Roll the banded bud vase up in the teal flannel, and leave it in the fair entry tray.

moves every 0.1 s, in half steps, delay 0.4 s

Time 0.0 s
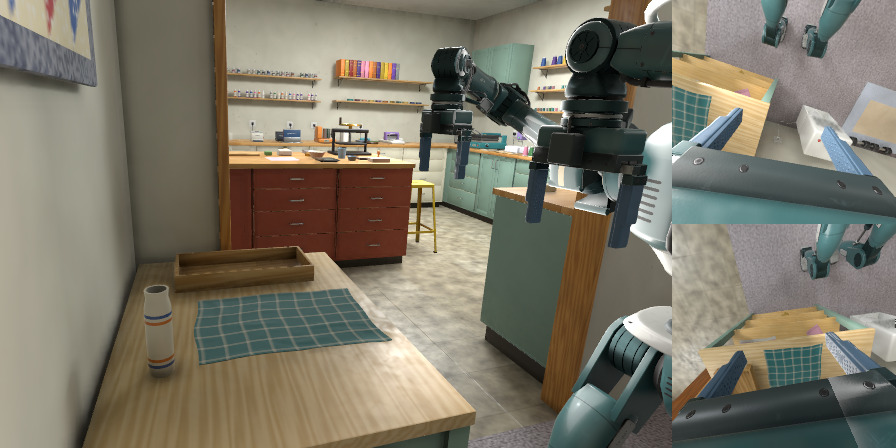C514 R555529480500600501540501408110e604490534 L575533387501600501539500408110e607490320

hold
B500499500
B501497499
B502494497
B503491496
B504487495
B505484494
B506481493
B506479492
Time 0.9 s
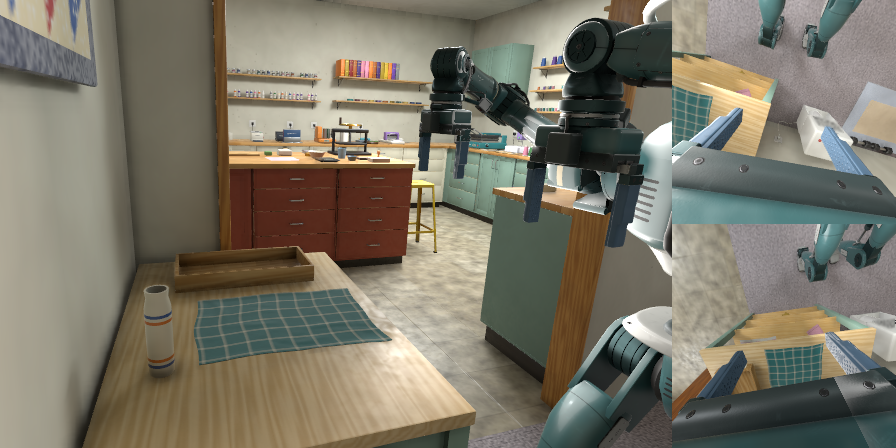C514 R554529481500600501540501408110e604490535 L574533388500600501539500408110e606490321

B507476490
B508474489
B509471488
B510469488
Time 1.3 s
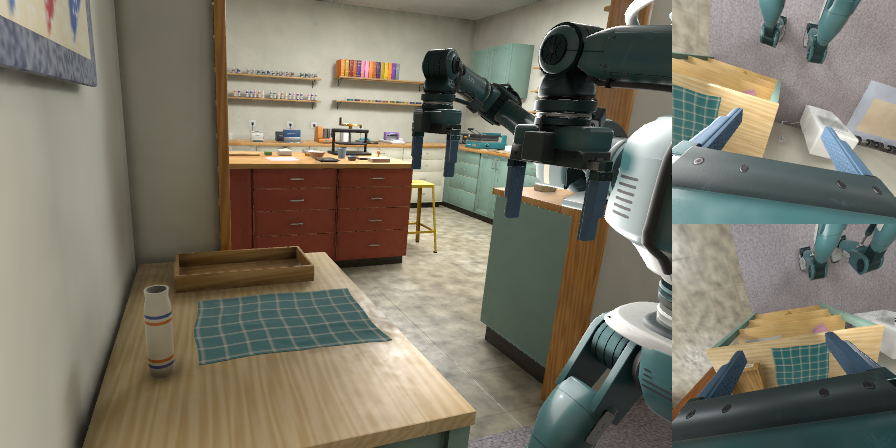C514 R551529488500600501538501408110e601490541 L569533394500600501537500407110e600490327

B510467487
B510466486
B511464486
B511463485
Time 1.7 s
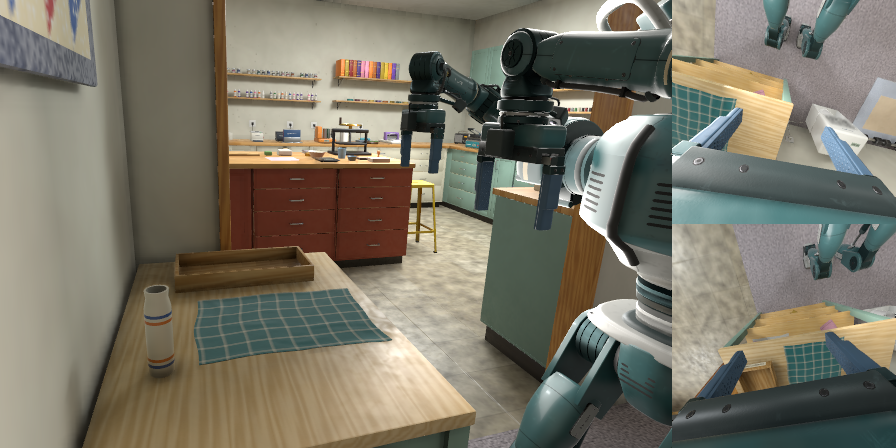C514 R546529500500600501535501406110e598490552 L561533406500600501534500406110e590490338

B511461485
B512461484
B512460484
B512460484
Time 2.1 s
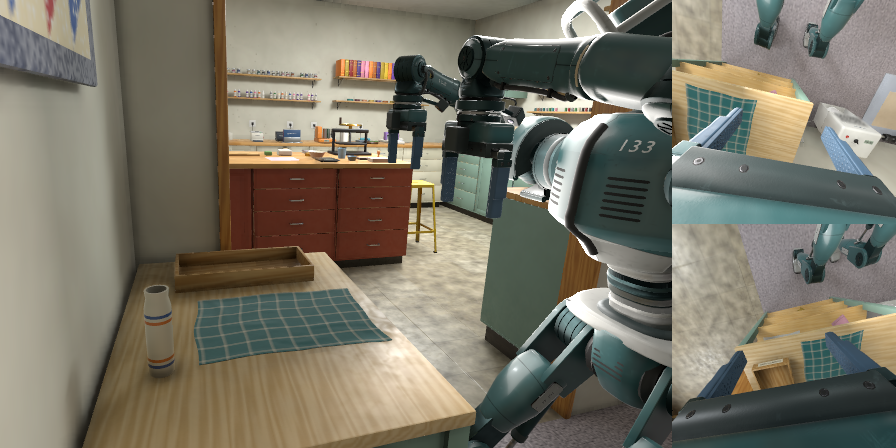C514 R540529517500600501532501405110e594490566 L551533422500600501530500405110e577490352

B512460484
B512460484
B512461485
B512461485
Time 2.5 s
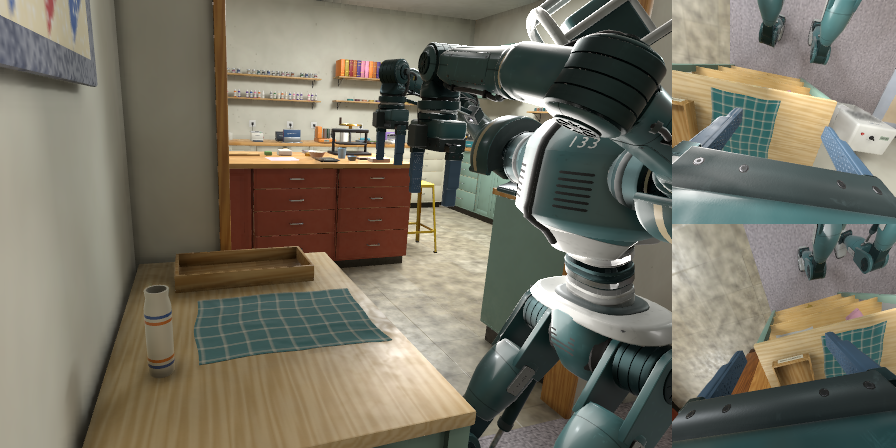C514 R533529536500600501527501404110e590490583 L540533441501600500526500403110e562490370

B511462485
B511463485
B510465486
B510467487
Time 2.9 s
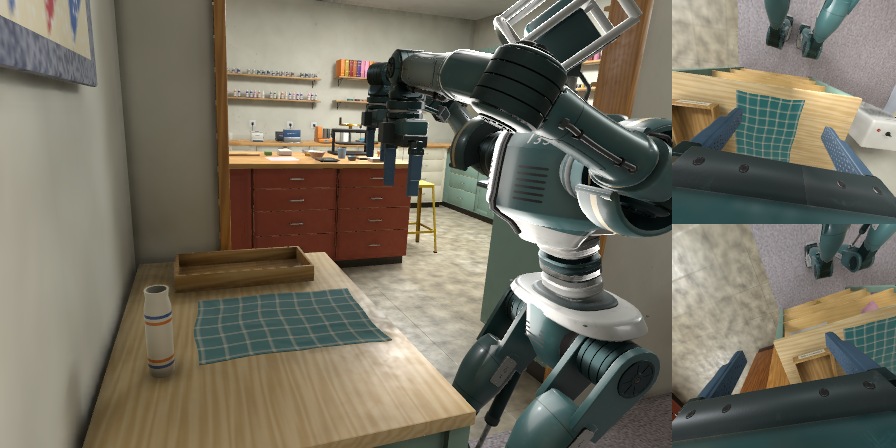C514 R528529556500600501522501403110e586490599 L529533460501600500521500402110e549490388

B509469487
B509470488
B509472489
B508475490
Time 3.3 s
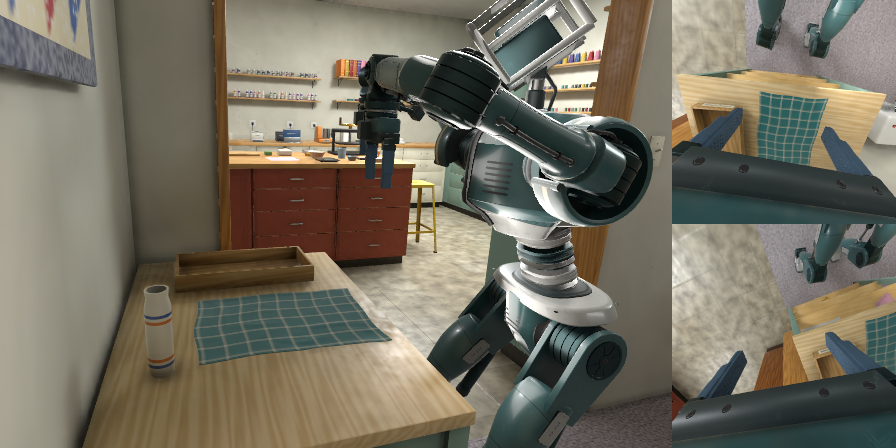C514 R523529574500600500518500402110e584490615 L521533479501600500517500401110e537490406

B507478491
B506481492
B505483493
B504486495
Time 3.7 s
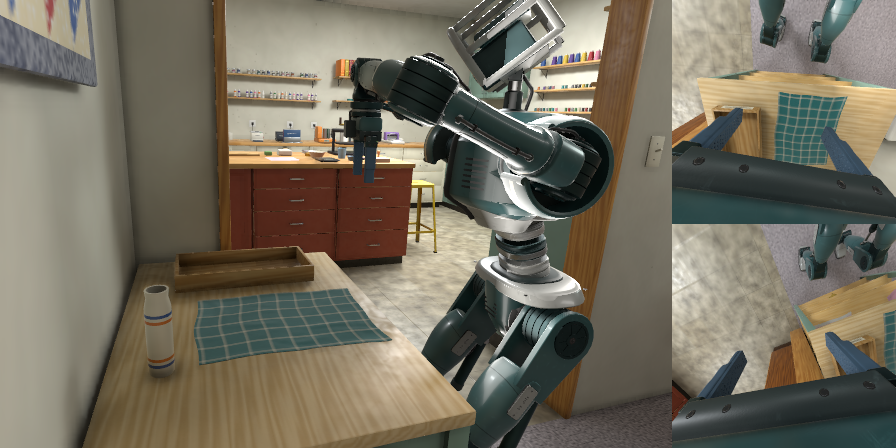C514 R520529589500600500515500401110e582490628 L515533494501600500513500401110e528490421

B503489496
B502492497
B502496498
hold
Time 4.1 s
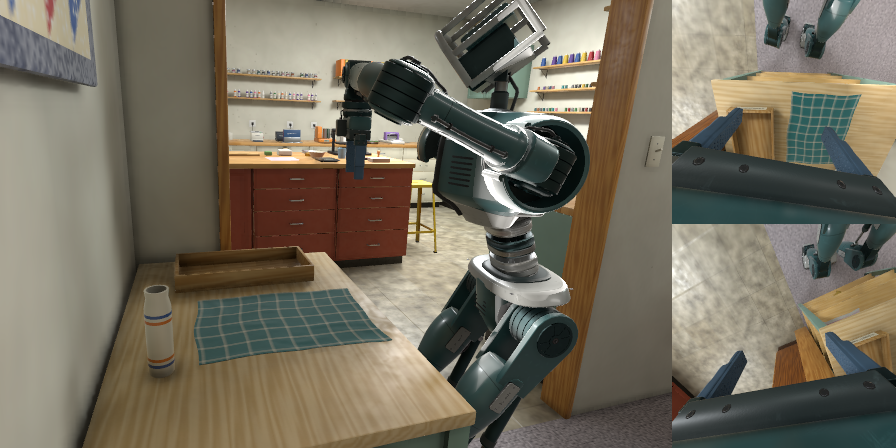C514 R519529599500600501512501401110e582490637 L511533504501600500511500401110e522490431

hold
hold
hold
hold
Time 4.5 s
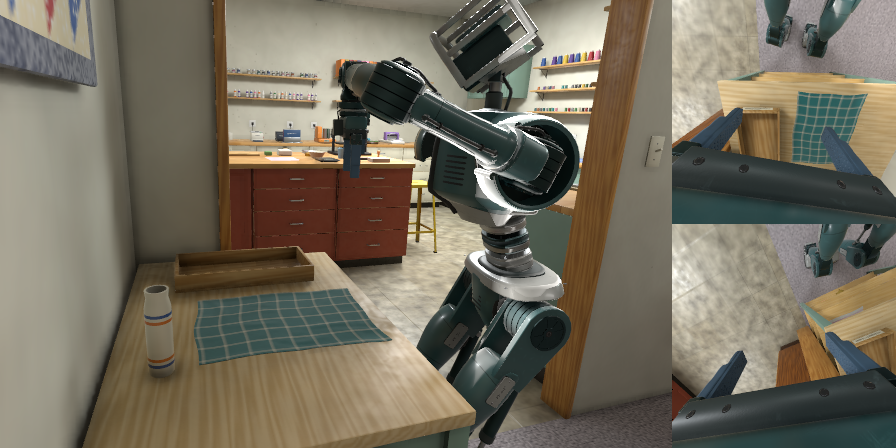C514 R518529604500600500511500401110e581490640 L509533509501600500510500400110e520490435

hold
R500532490494496498500 L481512456513482497500
R502564481488492498500 L463522413524462496500
R503576474486490499500e504534511 L455528391528454494500
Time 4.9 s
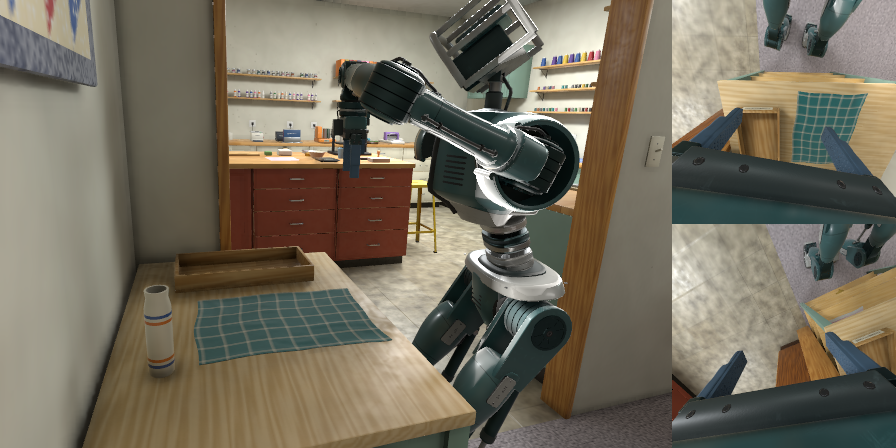C514 R518529603500600501511501401110e581490640 L509533508501600500510500400110e520490435

R505574475486490499500e509518505 L457528392528456494500
R505574478485490496500e502514504 L457526395528454494500
R502570476485488496500e495512503 L455526394528454494500
R500562469486488499500 L452526394528456494500
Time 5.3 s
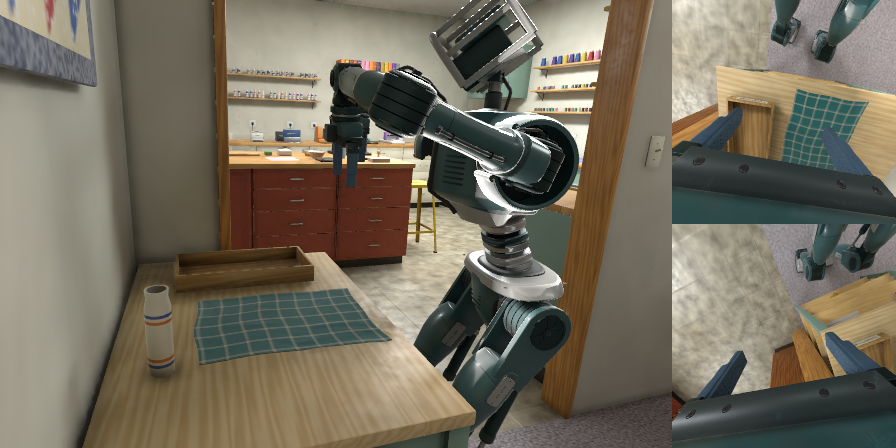C514 R518538601501600495515495401110e581494642 L504536497501599512527511404110e523495423

R502554463486490499460 L452526394527456496500
R501544457491494498460 L454524395527454496500
R501536452498496499460 L455524394528454494500e568528455
R499528445503498503460 L452526391528456494500e564526462
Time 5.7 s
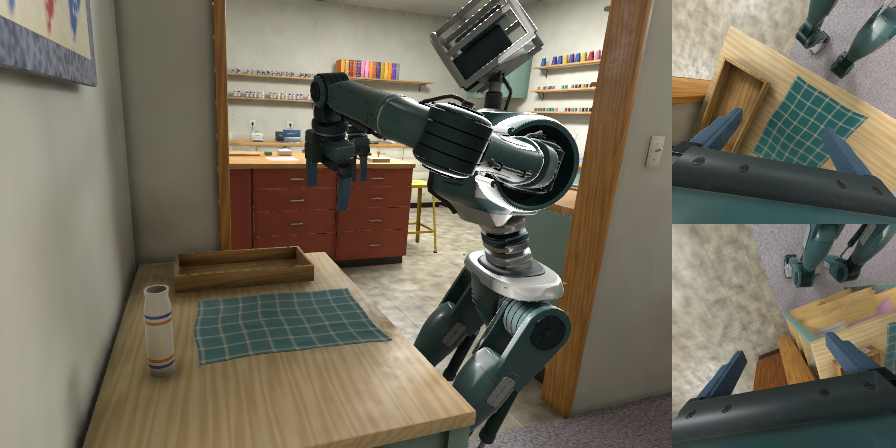C514 R519553595505599484523483404110e581498643 L494541474498594533558528423110e537506399

R498520439506498502460 L451526393527456496500e553522473
R499512432507500501460 L451526393527454496500
R497504428507502501460 L449524391528454494500
R496500427509500502468 L451524393528456494500
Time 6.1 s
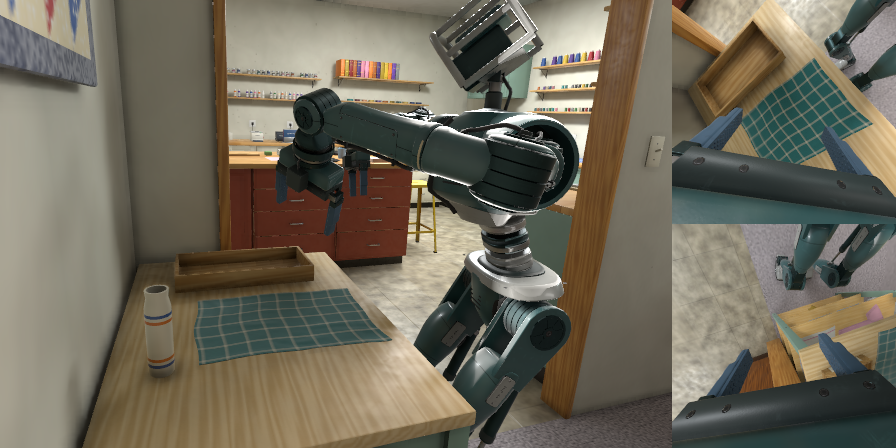C514 R520562585506598479527478406088e575504644 L484546451487586550580538454110e552515386

R497498422509500502500e383580438 L451524390528454497500
R497496422509500502500e391532437 L451524393528454497500e507514498
R498496423509500502500e400508436 L453526400528454494480
R497496422507500501500e406494431 L456528418528454494500
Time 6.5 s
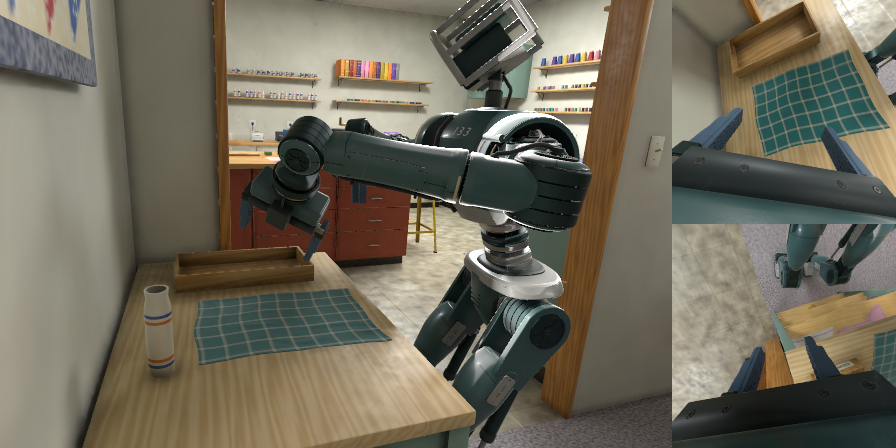C514 R519564571504599484528484405052e557528642 L473551428472575560591541492110e561519382

R497498422507500501500e415482430 L460536439528454494500
R497496422509500502500e421470430 L464538465528452497500
R498496423507500504500e429462426 L469542487529450496500
R498496423506500502500e437456425 L472546500529450496500
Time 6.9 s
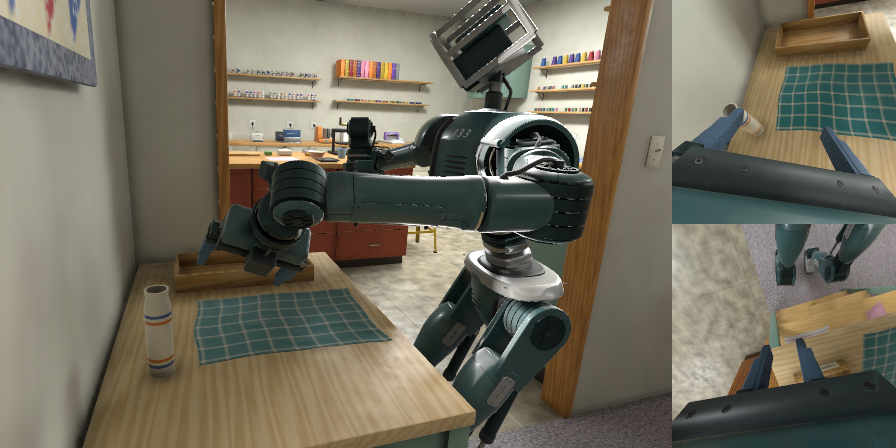C514 R519563554502600491528491404034e533539628 L463557405453563563588535531103e563523382

R497496428506500502500e448454431 L472546506529450496500
R498498455e470468455 L474548507531450494500
L476544507529454496500
R500500500 L485526506517472498500
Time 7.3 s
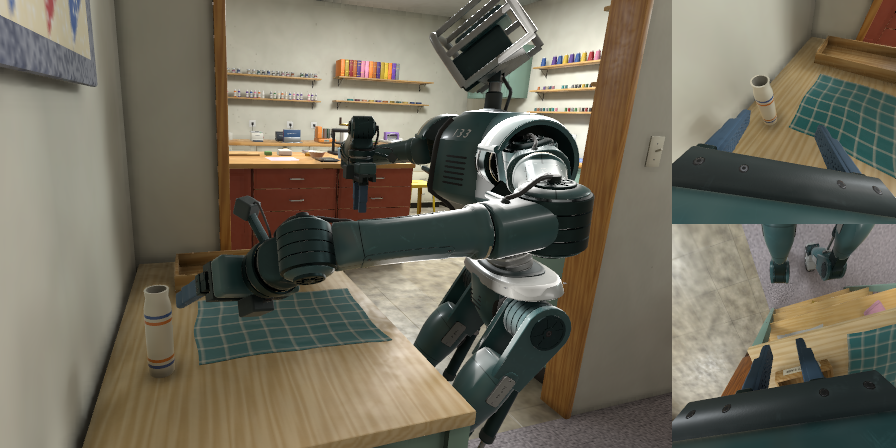C514 R518563538500600498528498404034e515534612 L455565398434552555572520567090e564527381

L493508502506490499500
hold
L501500498
L496500502499500502476
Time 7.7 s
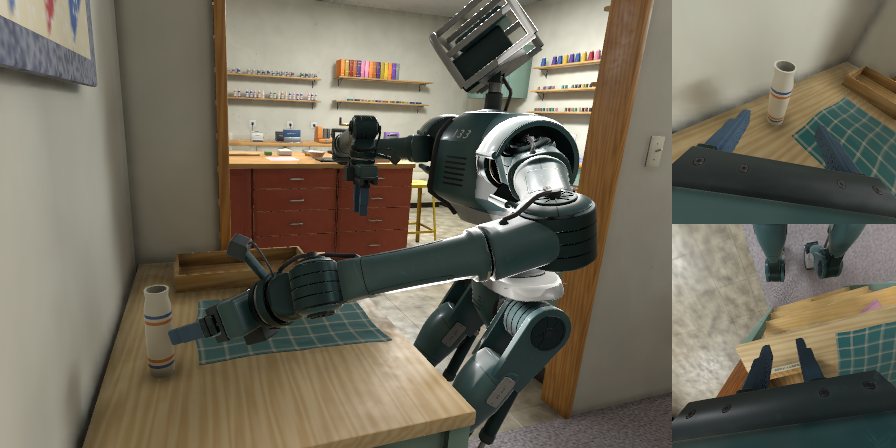C514 R518562530500600500528500404034e508527602 L450575400420544540545501589090e566531381

L467508509
L438518516500500500500
L426526524
L430530528
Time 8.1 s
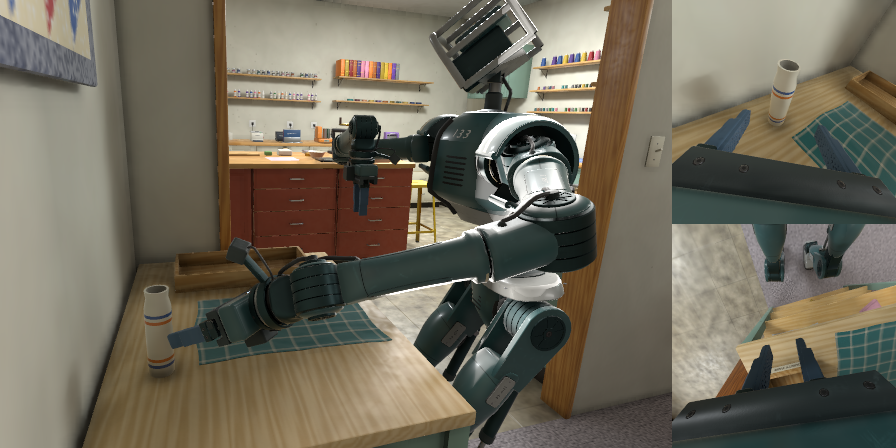C514 R518562530500600500528500404034e508527602 L449575399419544539544500590090e566532381

L446528525
L461522520
L481512510
L495504503
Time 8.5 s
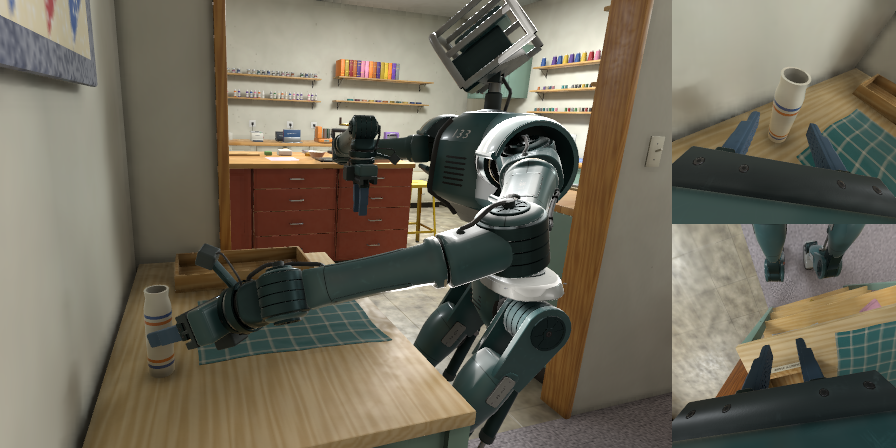C514 R518562530500600500528500404034e508527602 L437579403419544540544500590066e556536386

hold
L501500498500500500460
L500500500500500500460
L500500500500500500460
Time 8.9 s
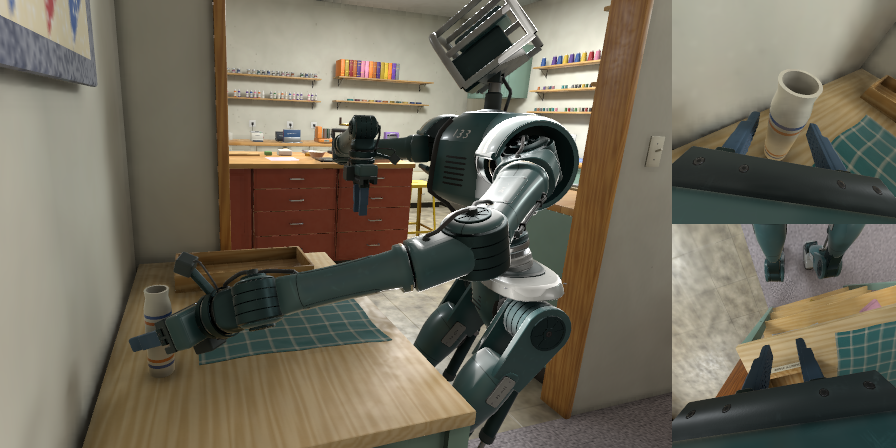C514 R518562530500600500528500404034e508527602 L430583407419544539544500590066e546540393

L500500500500500500460
L500500500500500500460
L500500500500500500460
hold
hold
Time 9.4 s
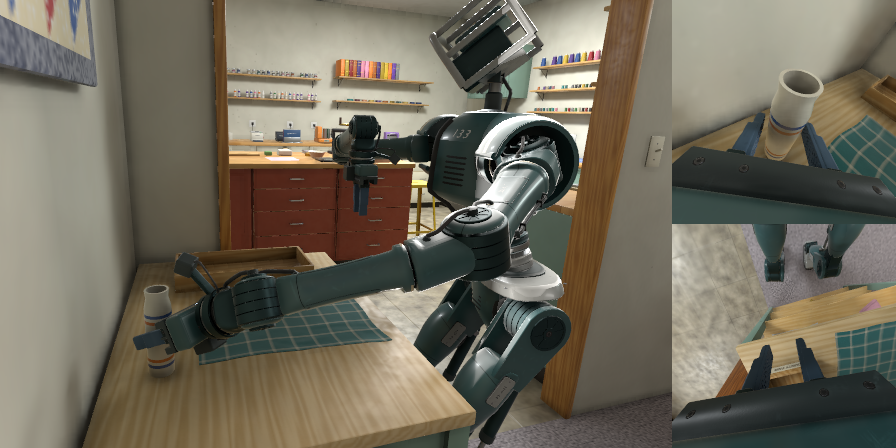C514 R518562530500600500528500404034e508527602 L430583407419544539544500590048e546540393

L500466500489506491500
L503436503477512481500
L517434511471514476500
L535464526469516472500e495416493
L552492540466518469500
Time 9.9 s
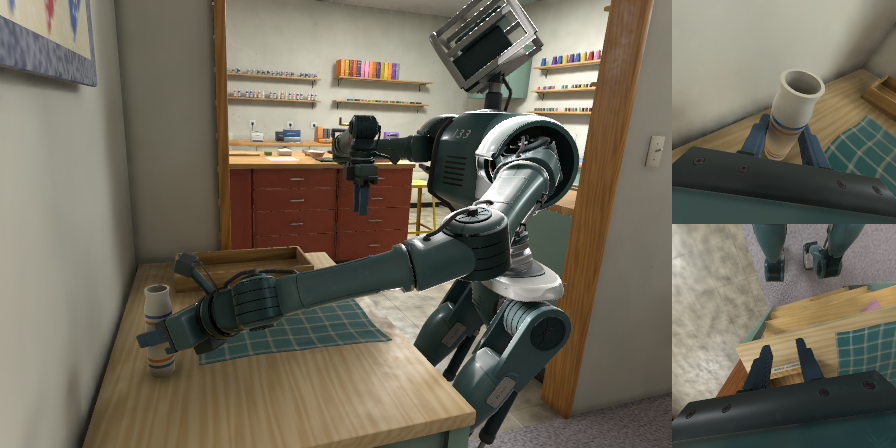C514 R518562530500600500528500404034e508527602 L430583407419544539544500590040e546540393

L567512554464520468500
L574524561463520467500
L574524561461520468500
L573524562461522468500
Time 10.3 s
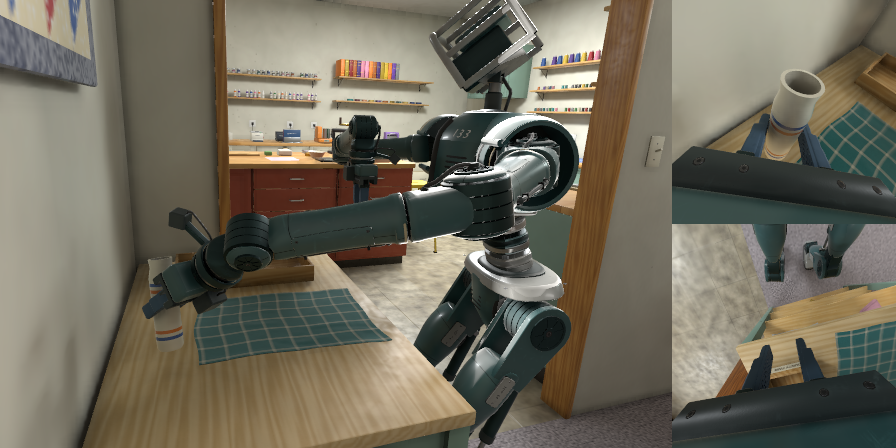C514 R518562530500600500528500404034e508527602 L434572410432564536554509584040e545523391

L575522564463522467500
L575522564461520466500e463460539
L574520561461520466500e458460548
L573518560463520467500e454472553
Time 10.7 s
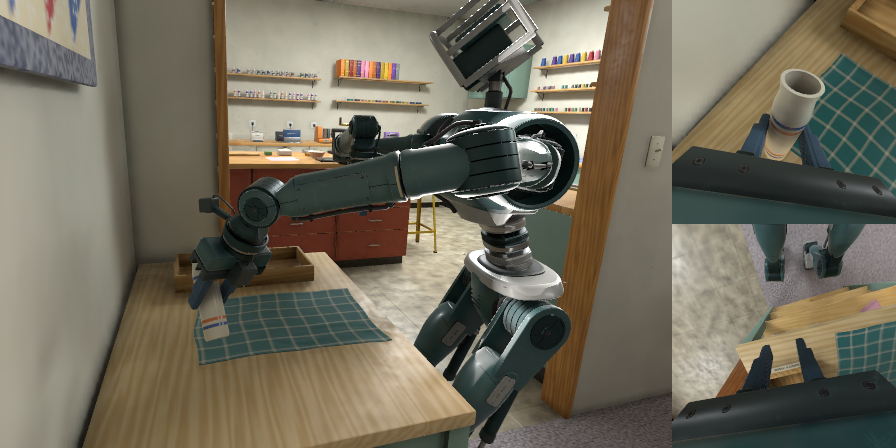C514 R518562530500600500528500404034e509527602 L449576422454586523568517571040e544511392

L574518561463520467500e454490553
L574518561463520467500e448502561
L576518562461520466500e445500574
L573516562463520467500e445496587
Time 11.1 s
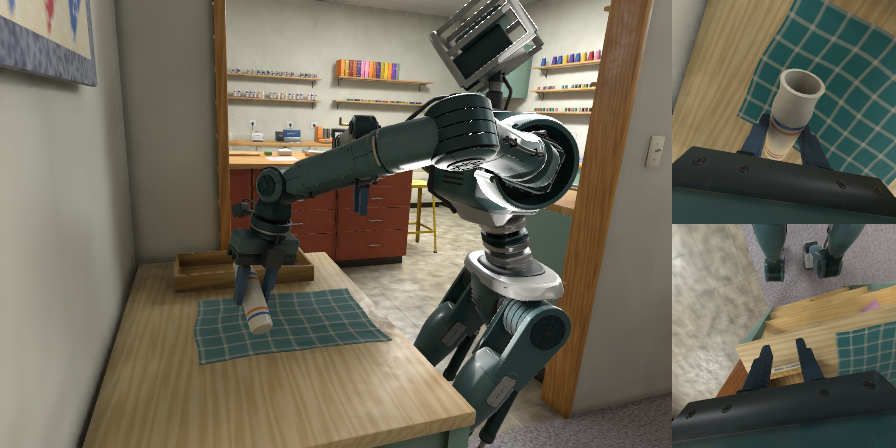C514 R518562530500600500528500404034e509527602 L465582435479598501582517555040e538503399

L568514556466520469500
L543508535478512479500
hold
hold
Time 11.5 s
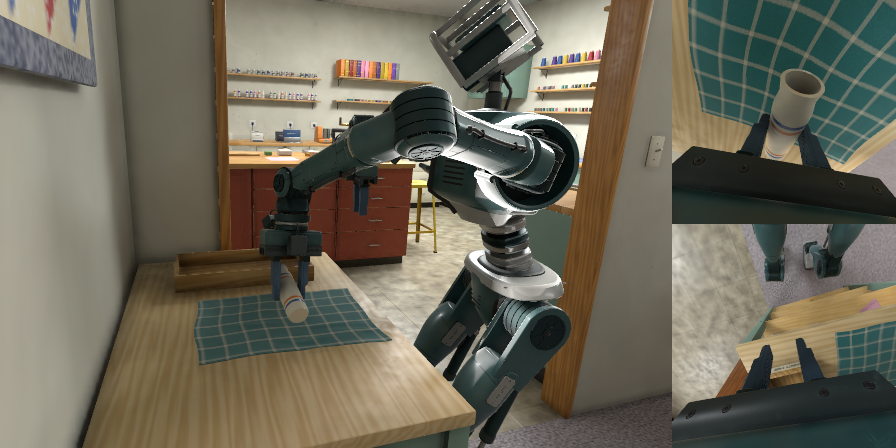C514 R518562530500600500528500404034e508527602 L481586447502597474592509538040e527501412

hold
L506530508
L512556510
L511554509
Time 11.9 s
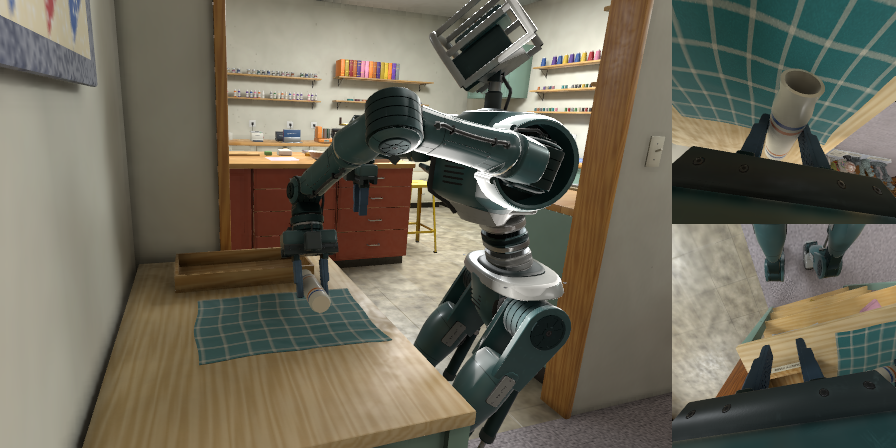C514 R518562530500600500528500404034e509527602 L490588455513590458596500528040e520501424

L503532503
L502516501
hold
hold
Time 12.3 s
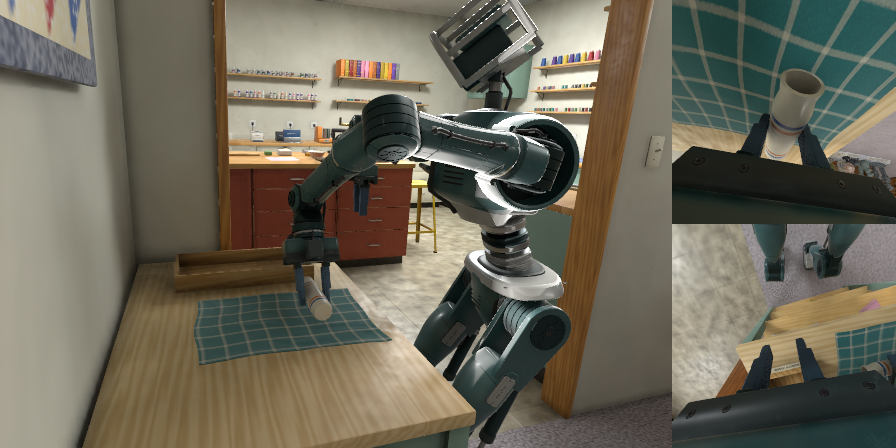C514 R518562530500600500528500404034e509527602 L492594456513590458596500529040e519505425

L500504500500500500522
L500502500
L500498500
L500488500501502498500
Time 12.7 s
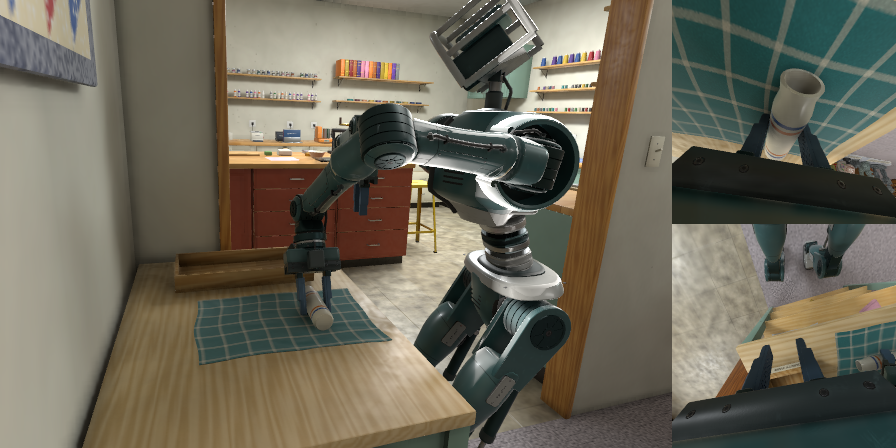C514 R518562530500600500528500404034e509527602 L492598456512590458596500529040e518507426

L500462497504508498500
L504440493504516498500
L515442484508528496500
L528462479512542492500
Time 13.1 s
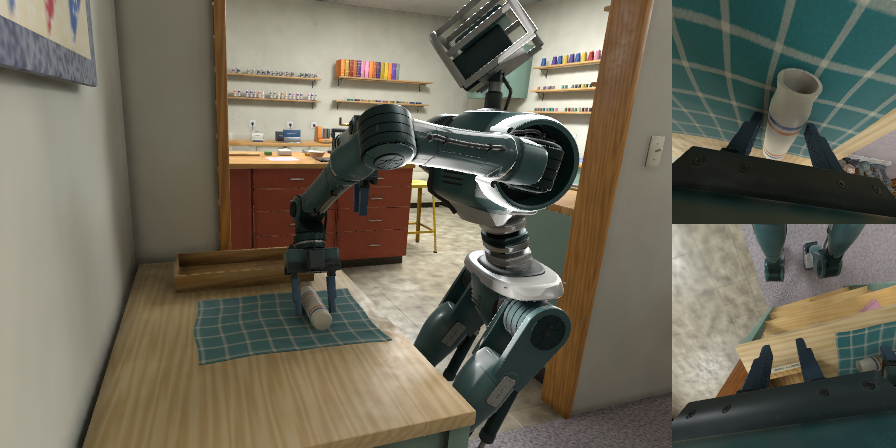C514 R518562530500600500528500404034e509527602 L492597456512590458596500529062e518507426

L538482472515552491500
R499504494 L543492470516556490500
R492520465e486484470 L547498471516558490500
R488536433e475468446 L546500473516556490471e558514426
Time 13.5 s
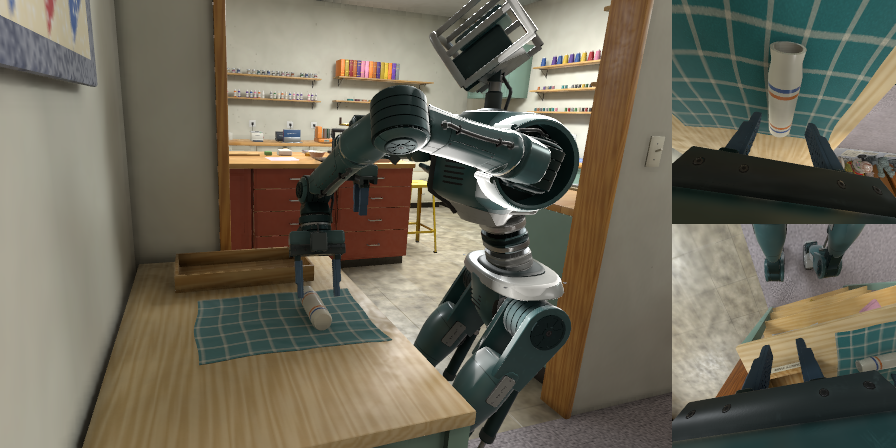C514 R518562530500600500528500404034e509527602 L494587454508592461599497513062e522501421

R483544419e471482428 L547504474516556490500e561522429
R483546416 L550506477516556490500e566524432
R483546419 L551508479516558490500e570532436
R485546420 L551510482516558490500e572534443
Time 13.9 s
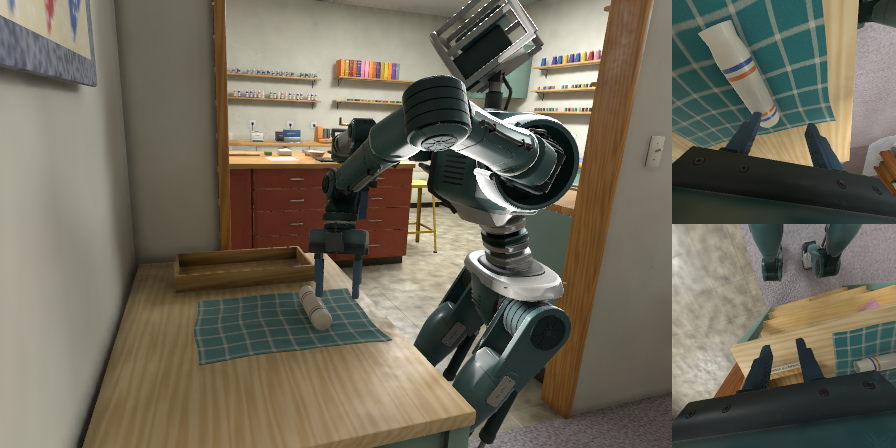C514 R517565525500600500528500404034e507526600 L504585448499595470595492470062e532498407

R486546419 L549514481516558490500e572532453
R487548425500500500500 L545518483514558489500e568536458
R487550437 L537528489516558490500e559538469
R488552451 L525538495515554491500
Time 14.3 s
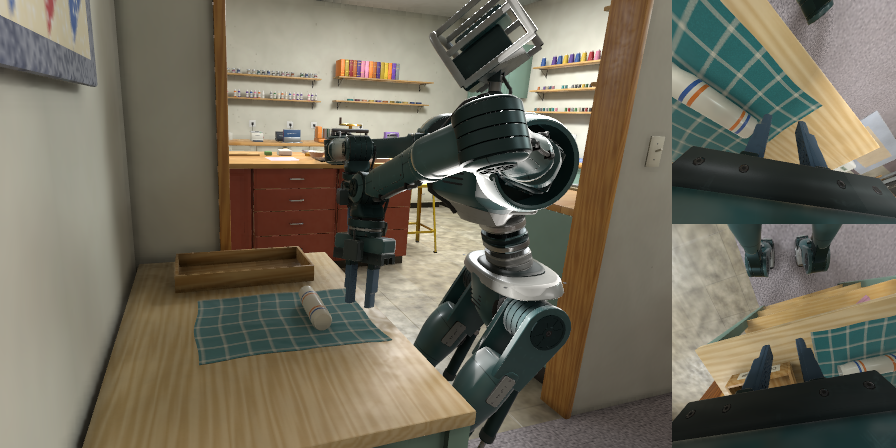C514 R513575508500600500528500404034e502526584 L514586443496599484573492432033e546504392

R491556467 L513526497508534494500
R492550478 L503508500503512497500
R496534489
L500500500
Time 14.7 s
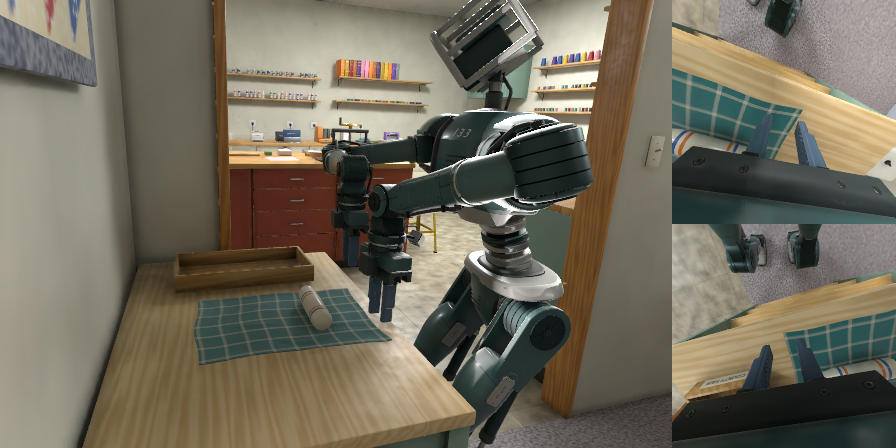C514 R510585493500600501528501404034e501530569 L523592440498600497538498408033e561511383

hold
hold
R497518497 L498516496
R497536495 L496530492
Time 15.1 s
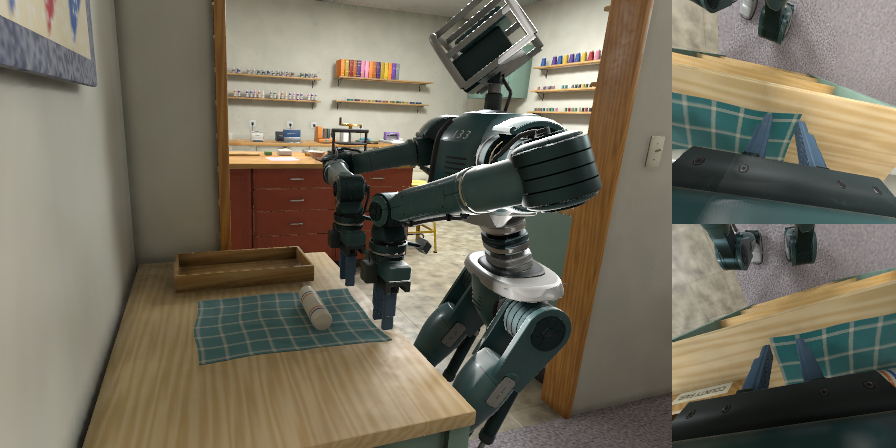C514 R509594489500600500528500404034e502536564 L524594440500600500528500404033e563513382

R498540496 L496534492e498524499
R500530497 L498526499
R500518500 L500516500
R500516500500500500497
R500516500501500498496
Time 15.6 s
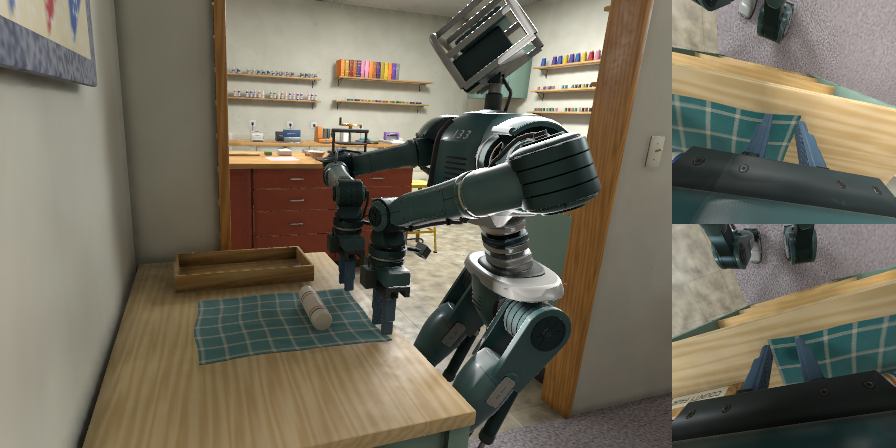C514 R509598488500600500528500404034e502538563 L523597439500600500529500404033e563514382

R500516500501500498490
R502516501501500498503
R500516503
hold
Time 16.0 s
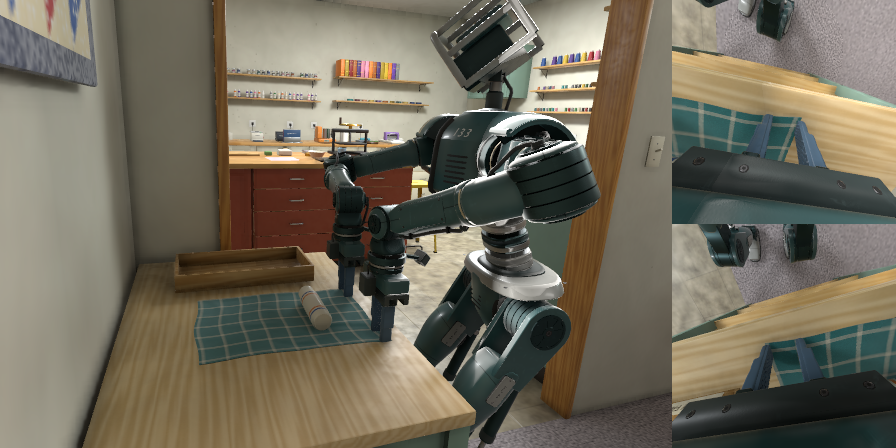C514 R508600488499600500528500404033e503538563 L523599439499600500529500404032e563517382

hold
R500510500 L500508503
R503504497501500498490 L498504506498500499490
R504504493501500498490 L495504512498500499490
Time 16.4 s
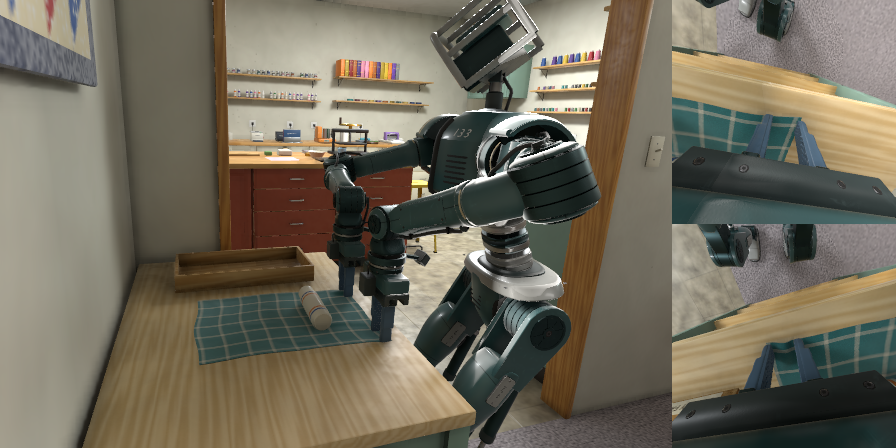C514 R509600487499600500528500404033e503539562 L523599439499600500529500404033e563517381

R505504488501500498490 L497504513500500500490
R503504490500500500490 L497504510500500500490
R504504493500500500490 L498504509500500500491
R504504495500500500494 L499504504500500500494
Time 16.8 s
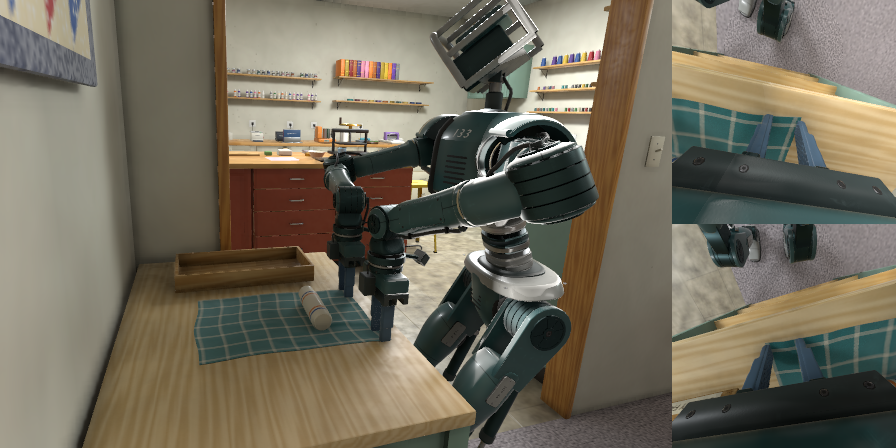C514 R509600487499600500528500404030e503539562 L523599440500600500529500404029e562517382

R503504497501500498495 L500504500501500498495
L500504500
hold
hold
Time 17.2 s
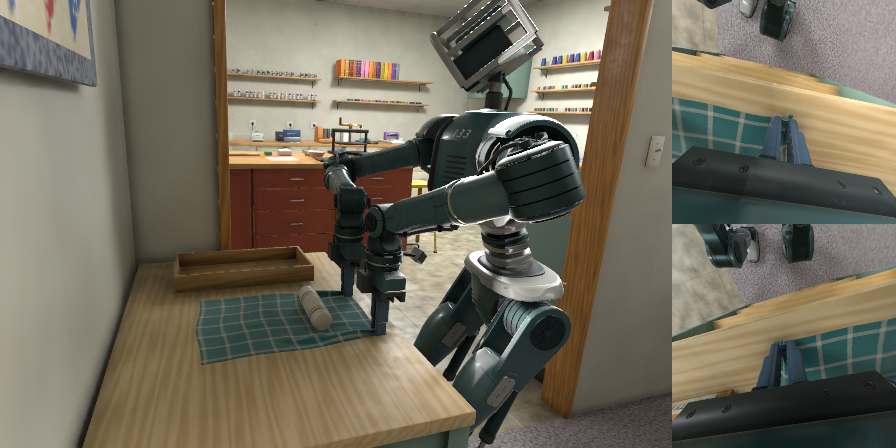C514 R509600485499600500528500404010e503539560 L522599442499600500529500404009e559517383

R491474498 L493474496
R480444496498500499500 L481446492
R467434493 L469436487
R457440493 L457440483
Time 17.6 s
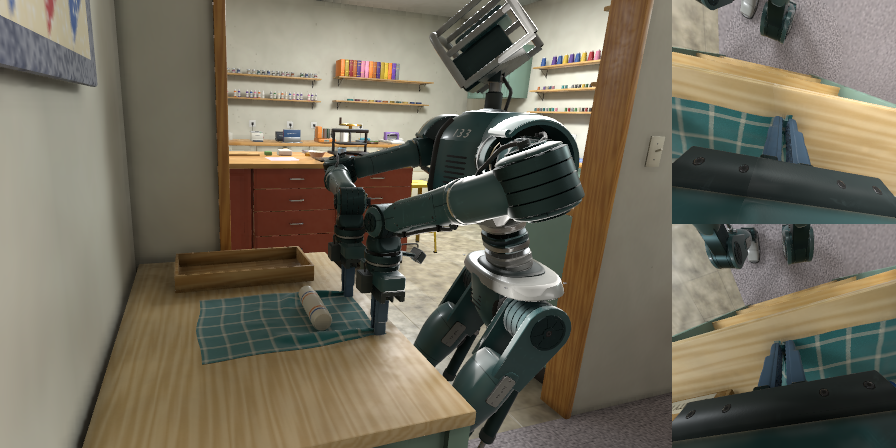C514 R509600485500600500528500404008e503539559 L522599442500600500529500404007e559517383

R445452488 L444452480
R435464485 L435464478
R431482483 L432482478
R430496481 L429496476497500500500e465488518
